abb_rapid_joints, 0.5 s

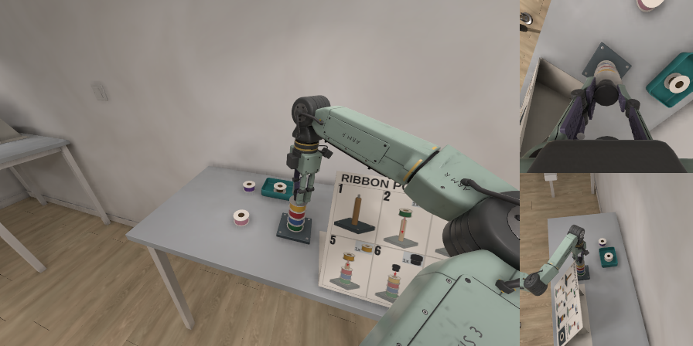R joints 56 116 -75 95 -63 101 106, 704 -27 155, 0 0 -100, 88 47 0, 35. Torso joints 550. Base. Camera 245 16 485, 85 15 -50, 18 -98 0
MoveAbsJ [56.5,115.8,-75.0,94.6,-62.7,101.4,106.0], vmax, fine, tool0;
g_MoveTo 34.6;
Set_torso [550.4];
Set_base [0.0,0.0,0.0];

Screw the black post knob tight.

MoveAbsJ [55.9,113.7,-73.2,94.6,-64.5,103.4,90.1], vmax, fine, tool0;
g_MoveTo 45.8;
Set_base [-0.1,-0.1,0.0];
